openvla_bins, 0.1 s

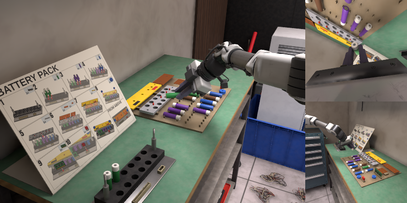R 94 -28 1042, -61 51 61, 13 82 -56, 17. Base. Camera 557, 0 -89 -45

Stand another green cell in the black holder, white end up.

118 133 106 152 108 110 21 128 128 128
